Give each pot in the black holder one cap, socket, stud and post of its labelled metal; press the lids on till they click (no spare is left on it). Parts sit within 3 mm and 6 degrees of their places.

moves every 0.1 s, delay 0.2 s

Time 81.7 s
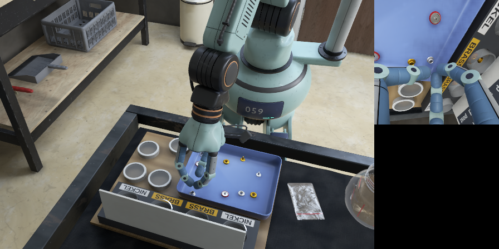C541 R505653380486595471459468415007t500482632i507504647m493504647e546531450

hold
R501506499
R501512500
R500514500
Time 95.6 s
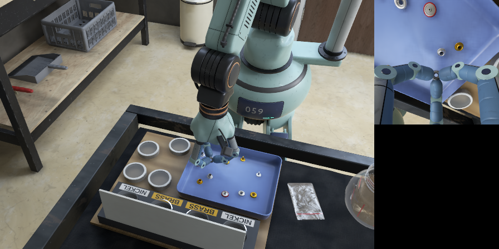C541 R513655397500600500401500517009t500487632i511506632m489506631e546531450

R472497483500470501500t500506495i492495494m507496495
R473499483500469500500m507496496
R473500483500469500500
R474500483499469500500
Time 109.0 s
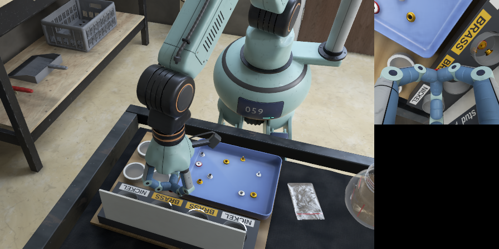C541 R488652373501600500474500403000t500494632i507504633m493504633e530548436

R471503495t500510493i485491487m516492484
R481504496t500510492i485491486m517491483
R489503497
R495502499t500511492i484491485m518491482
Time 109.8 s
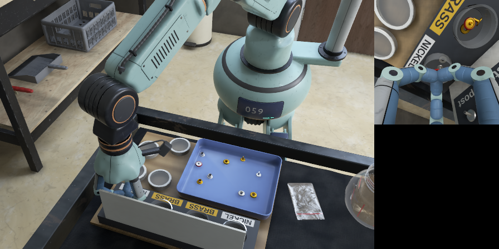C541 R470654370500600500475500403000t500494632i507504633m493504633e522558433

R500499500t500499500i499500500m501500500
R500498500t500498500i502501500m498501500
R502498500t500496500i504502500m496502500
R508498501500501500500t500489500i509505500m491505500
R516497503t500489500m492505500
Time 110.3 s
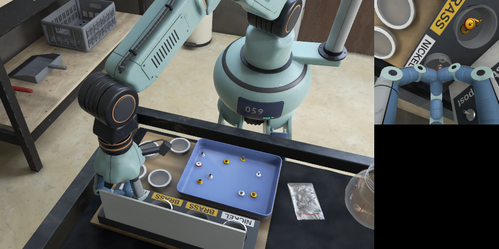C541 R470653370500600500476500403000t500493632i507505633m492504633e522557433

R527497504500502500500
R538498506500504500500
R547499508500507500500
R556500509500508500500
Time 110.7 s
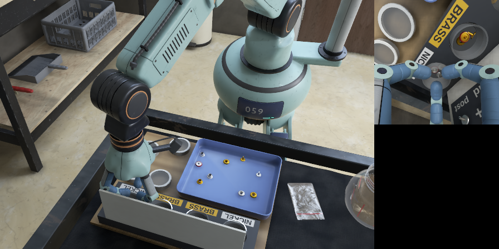C541 R479652372500600500474500404020t500482632i515509633m484509633e529550435

R561500509500509499500
R563500510500510499500
R561500510500510499500
R557501509500509499500
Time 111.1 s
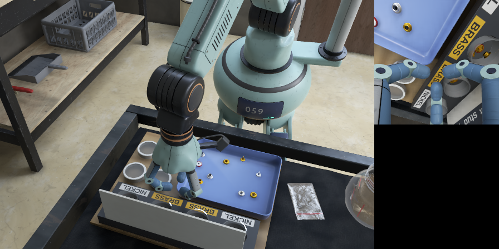C541 R504652375500600500461499408021t500481632i516509633m484509633e542539440

R548505507501507499500
R538508506501504499500
R524511504500502499500
R512512502
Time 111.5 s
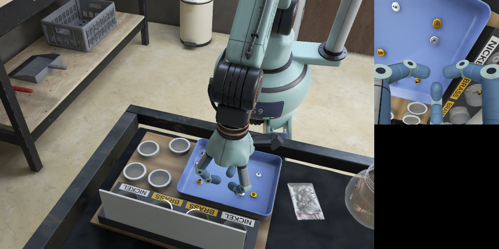C541 R527653379500600500451500413021t500481632i516509633m484509633e550535443

R504508501500501500500
hold
hold
R500506499
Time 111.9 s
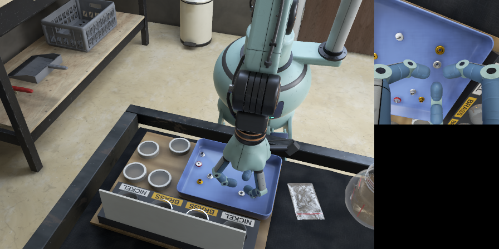C541 R532657380500600500449500414021t500481632i516509633m484509633e551535442

R500512499
R500514499
R500513500
R500510500
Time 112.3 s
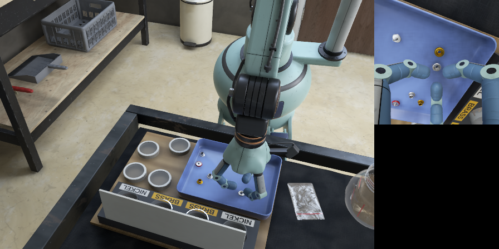C541 R532661380500600500449500414021t500481632i516509633m484509633e550537440

R500508500
hold
hold
hold
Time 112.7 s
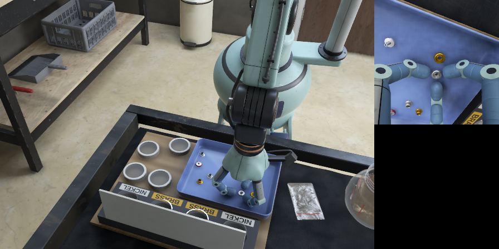C541 R532665380500600500449500414021t500481632i516509632m484509632e550539438

Rt500505500i496498500m504498500
hold
Rt500504500i496497500m504498500
Rt500504500i496497500m504498500
Ri496498500m504498500
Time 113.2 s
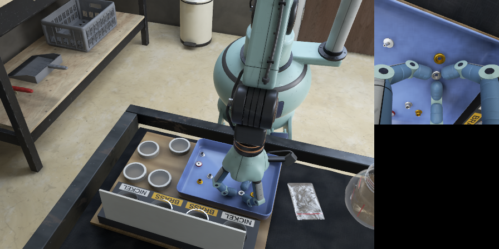C541 R532665380500600500449500414013t500485632i513507632m487508632e550539438

Rt500499500i499500500m500499500
Rt500501498i496498497m503498497
Rt500502498i496497496m504497496
R500501500t500504498i495497497m505498497
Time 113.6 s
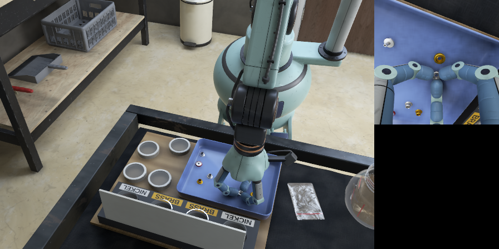C541 R532664380500600500449500414010t500486632i511506633m488506632e550539438

hold
Ri495497497m506497497
Rt500504498i494496496m506496496
Rt500505497i493496495m507496495
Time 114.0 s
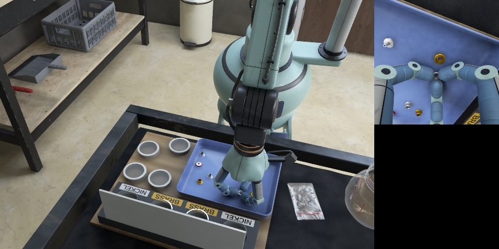C541 R532664380500600500449500414009t500487632i510506632m489507632e550539438

R500498500
R500492499t500506497i492495494m509495494
R499485496500499500500
R498479491500497500500
R495479481500495500500
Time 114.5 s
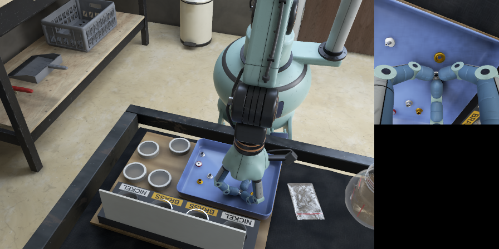C541 R532662379500600500449500414009t500487632i510506632m489507632e550537440

R492482469500493500500
R490489462500492500500
R490495459500492500500
R491500463500493500500
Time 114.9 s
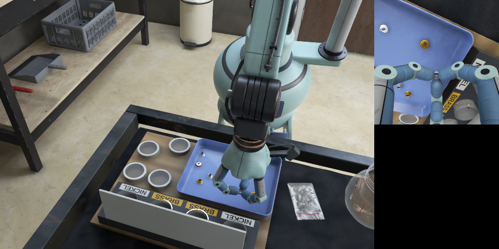C541 R530654369500600500457500410009t500487632i511506632m489506632e549541436

R492502469500495500500
R494502477500497500500
R496503485499498500500
R498503491
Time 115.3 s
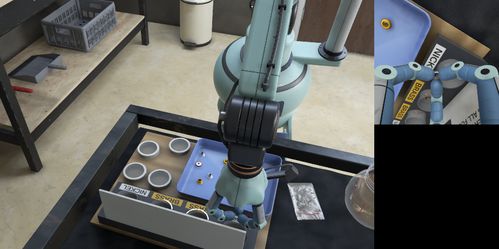C541 R526654354500600501465501406009t500487632i511506632m489506632e547550427

R499502497
hold
R500500500
hold
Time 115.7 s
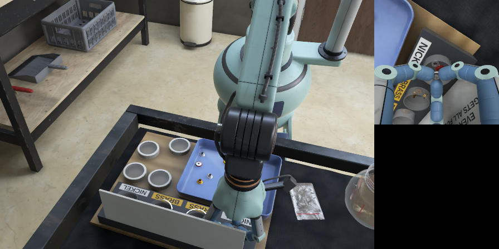C541 R525655351500600500467500406008t500487632i511506632m489506632e546552426

Rt500503498i495497497m504497497
R500499500t500500499i499500500m501500500
Rt500498500i502501500m498501500
R500498500t500496500i504502500m496502500
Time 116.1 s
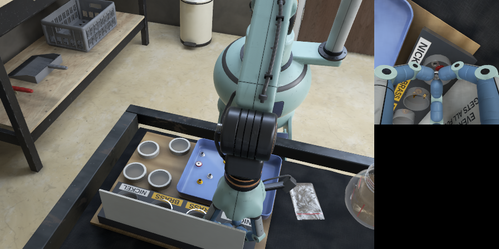C541 R525655351500600500466500406009t500487632i511506633m489506632e546552426

R502498503t500495500i505503500m495503500
R505497509500501500500i504503500
R509497518500505500500t500498500
R513498526500511500500
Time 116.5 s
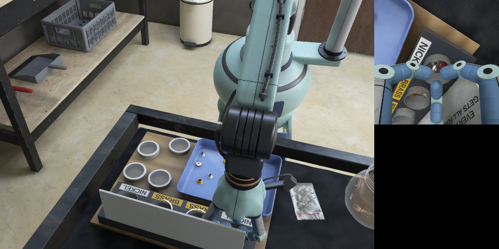C541 R525654352500600500466500406017t500483632i514508633m485508632e547550428

R516499533500516500500
R519500539501521500500
R520502539501522500500
R517505533500518499500
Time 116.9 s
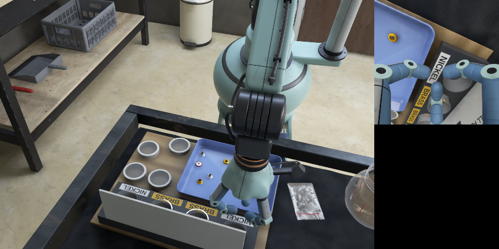C541 R532653364500600499449499414021t500482632i516509632m484509632e551540436

R512508525500512499500
R508510516501507500500
R504508507501503500500
R501504502
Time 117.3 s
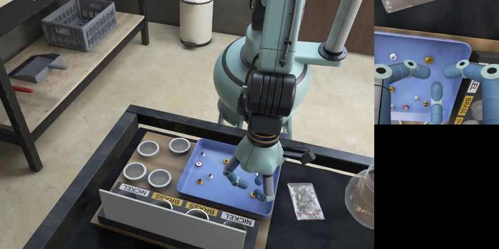C541 R538656378500600499430500429021t500482632i516509632m484509632e553535442

hold
hold
R500506500
R500512500
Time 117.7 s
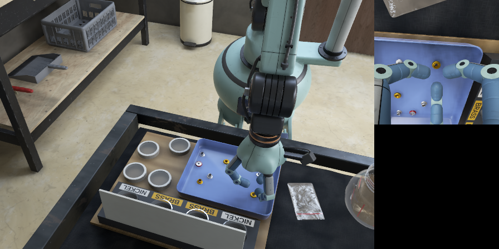C541 R539657379500600500429500430021t500482632i516509632m484509632e553535442

R500514500
R500513500
R500510500
R500508500
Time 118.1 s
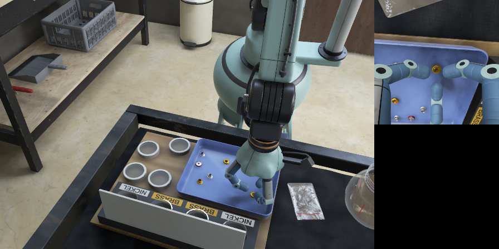C541 R539662379500600500429500430021t500482632i516509632m484509632e553537439

hold
hold
Rt500500501
hold
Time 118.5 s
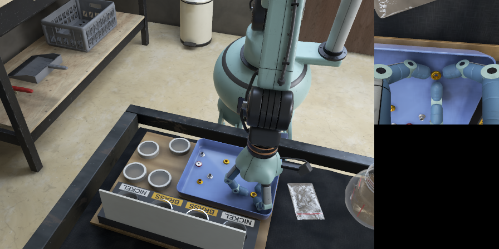C541 R539664379500600500429500430020t500482633i516509632m484509632e553538438

hold
R500501500
R500502500
Rt500499500
hold
Rm499500501
Rt500499501
Rt500504501i496498501m503498501
hold
Rt500504500i496498500m504498500
Rt500504500i496498500m504498500
Rt500504500i496498500m504498500
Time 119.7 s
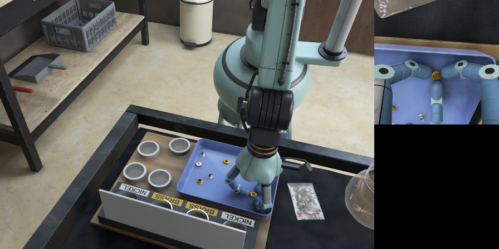C541 R539664379500600500429500430014t500485633i513507633m487508633e553538438

Rt500499500i499500500m501500500
Rt500501498i496498497m503498497
Rm504498496
Rt500502498m504498497
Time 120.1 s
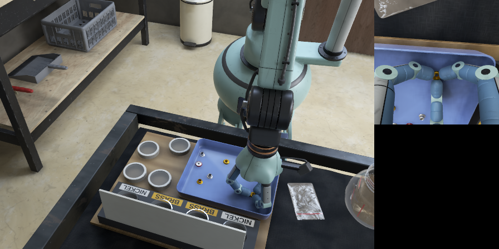C541 R539664379500600500429500430010t500486633i511506633m488507633e553538438

Rt500502499m503498498
hold
Rm504498498
Rm503498498
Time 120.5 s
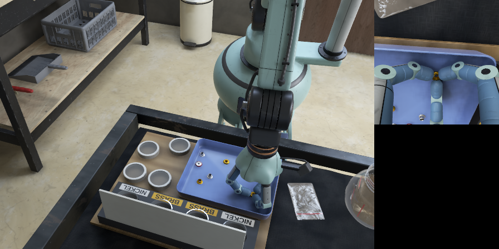C541 R539665379500600500429500430009t500487631i511506632m489506632e552538438

R500500500
R499494500
R497486499500499500500
R492478495500495500500t500503498i496498497m504498497
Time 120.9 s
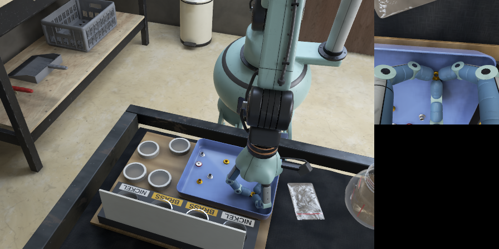C541 R539664379500600500429500430010t500486632i511506632m489506632e553538438

R484476489500491500500t500504498i495497497m506497497
R470481480500486500500t500505498i494496496
R460488473500482500500t500505497m507496496
R456494471500481500500t500506497i493496495
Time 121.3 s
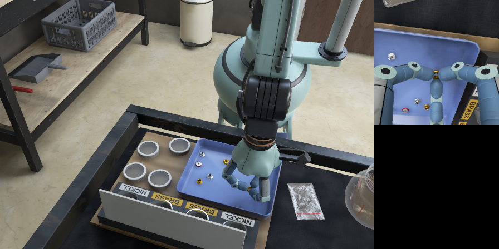C541 R534655375500600500436500423009t500487632i510506632m489506632e550537440

R458499473500483501500t500506496i492495494m508495494
R464501477500486501500
R470502480500490500500
R480503486499494500500
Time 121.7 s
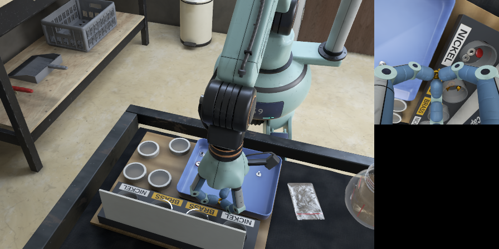C541 R515653363500600501459501409009t500487632i510506632m489506632e542547432

R487504491499497501500
R494503496
hold
hold
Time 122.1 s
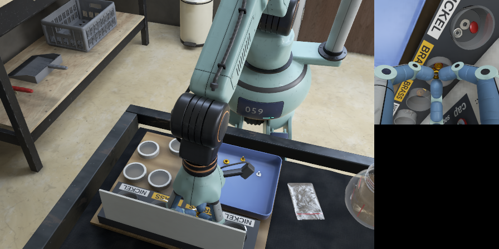C541 R507654358500600500467500406009t500487632i510506632m489506632e539552429

R500500500
Rt500505497i494496496m506496496
Rt500502499i498499499m502499499
R500499500t500499500i501501500m499501500
Rt500496500i503502500m497502500
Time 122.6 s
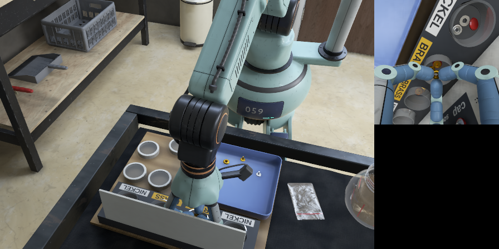C541 R507655358500600500467500406009t500487632i510506632m489506632e539552429

R500498501i504502500m496502500
R501497507500499500500t500497500i504502500
R501497515500496500500
R502498524500491500500
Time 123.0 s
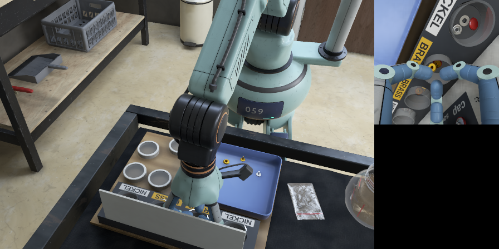C541 R507654358500600500467500406015t500483632i513508632m486508632e539551430

R502499532500485500500
R503499540500478500500
R504501545500473500500
R503504541501476500500
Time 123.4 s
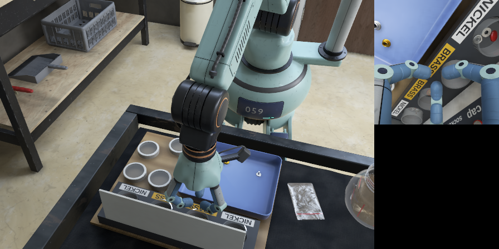C541 R508653370500600500484500401018t500483632i515509632m485508632e541541438

R502506533501482500500
R502509522501488500500
R501510513500494500500
R500507505
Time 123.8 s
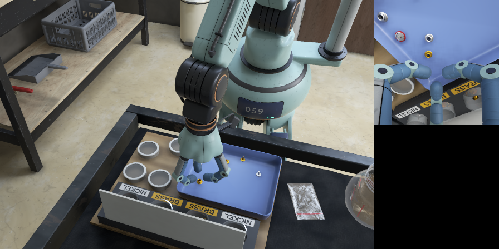C541 R509655386500600500516500401018t500483632i515509632m485508632e543535444

R500502501
R500500500501500500500
hold
hold
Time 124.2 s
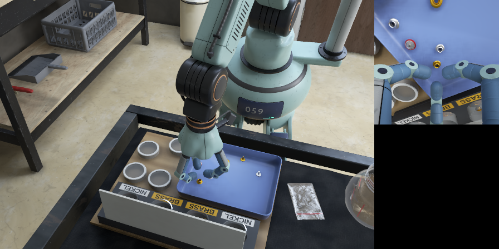C541 R509657389500600500520500402018t500483632i515509632m485508632e542536444

R500506500
R501511500
R501514499
R500513500
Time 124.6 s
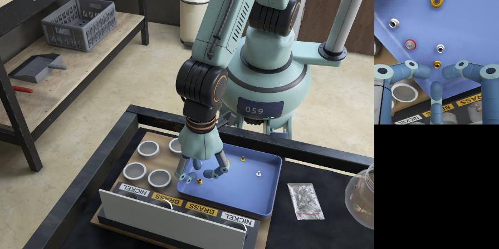C541 R509659389500600500520500402018t500483632i515509632m485508632e542537443

R499511500
R500508500
hold
R500501500
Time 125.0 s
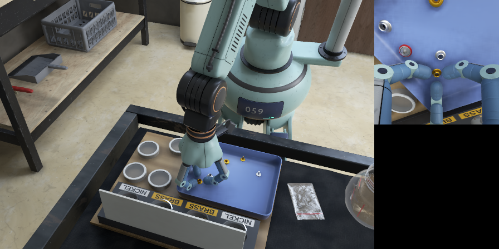C541 R509664389500600500520500402018t500483632i515509632m485508632e541539441

hold
Ri500500501
Rt500505501i496498501m504498501
hold
Ri496498500m504498500
Rt500505500i496497500m505498500
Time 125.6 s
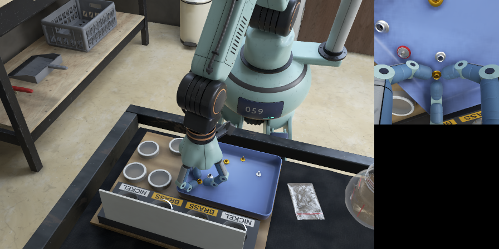C541 R509664389500600500520500402012t500487633i512507633m488507633e541539441

Ri496497500m504498500
Rt500499500i499500500m501500500
Rt500501498i497498497m503498497
Rt500503497i495497496m505497496
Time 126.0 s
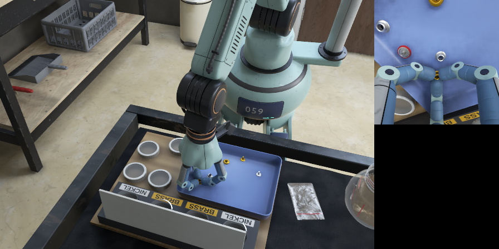C541 R509664389500600500520500402007t500489633i510506633m490506633e541539441

Rm504497497
Rt500503498
Ri496498497
hold
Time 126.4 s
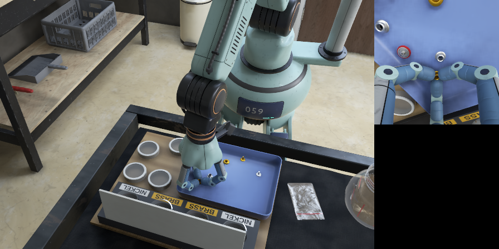C541 R509664389500600500520500402007t500489632i510506632m490506632e541539441

hold
R500495500
R499488498500502500500
R495480494500506500500
R490476489500510500500
R482480479500516500500
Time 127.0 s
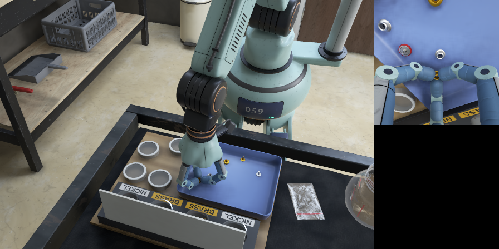C541 R509661388500600500517500402007t500489632i510506632m490506632e541537443

R475486471500521500500
R472493467500523500500
R472498468500521500500
R477501472500516500500
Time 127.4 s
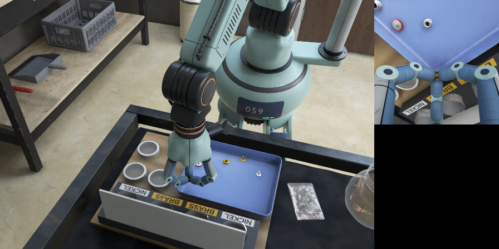C541 R500653378500600500491500400007t500489632i510506632m490506632e537543438

R482502477499512500500
R487503484499507500500
R491504490499503500500
R495503495
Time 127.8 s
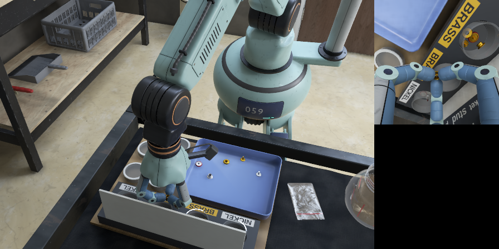C541 R490654366501600500468501405007t500489632i510506632m490506632e531552432

hold
R500500500500500501500
hold
hold
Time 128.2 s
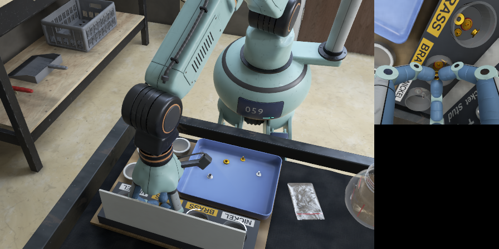C541 R489655365500600500467500406007t500489632i510506632m490506632e531553431

R500499500t500502499i497498498m503497498
Rt500501499i499499499m501499499
R500498500t500499500i501501500m499501500
R501498501t500497500i503502500m497502500
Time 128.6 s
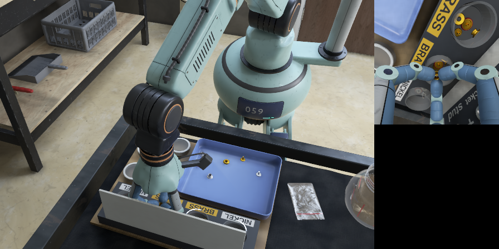C541 R489654365500600500467500406007t500489633i510506632m490506632e531553431

R505498505t500495500i505503500m495503500
R509497510i504502500
R515497516t500497500
R521499521500499500500
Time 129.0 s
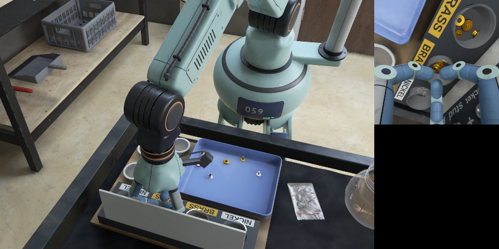C541 R490653366500600500467500406015t500485633i514508632m487508632e532550433

R526500527500498499500
R530500532500497499500
R532500534501497500500
R531501533501497500500
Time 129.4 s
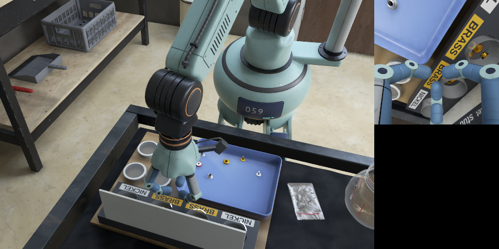C541 R500653376500600499469499405018t500483632i515508632m485509632e539540440

R526504528
R521507522
R514509515501499500500
R507509508
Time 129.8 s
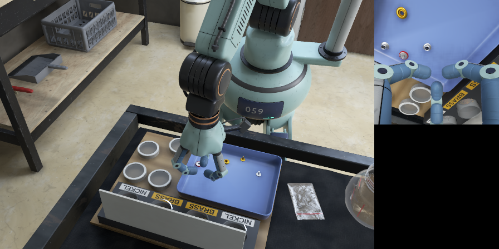C541 R512654390500600500472499404018t500483632i515508632m485509632e545533447

R503506503
R501502500500500499500
hold
hold
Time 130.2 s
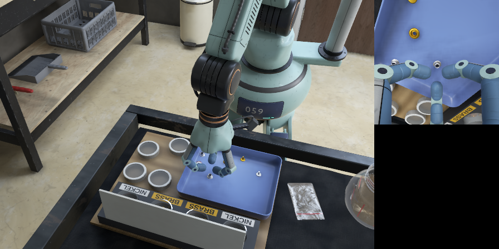C541 R516657393500600500473500404018t500483632i515508632m485509632e546533447

R499506500
R499512500
R500514499
R500513499
